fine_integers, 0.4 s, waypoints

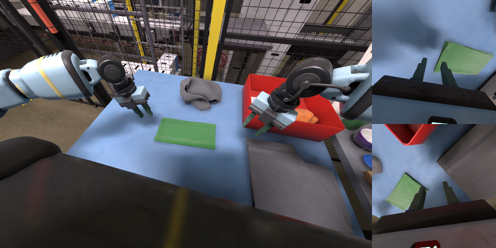R 482 -149 130, -3 16 -99, -47 -87 -13, 43. L 477 274 87, 1 -26 -97, 18 -95 26, 35. Base. Head 14 54. Camera 185 18 499, 56 14 -81, 25 -97 0
48186,-14931,13010,-28999,7148,1011,4294,47693,27373,8710,28685,2593,-215,3529,0,0,0,2512,9509

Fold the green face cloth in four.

47620,-16339,13784,-29198,5471,550,4594,47258,27591,8674,28853,1371,199,3529,-3,13,0,2508,9509
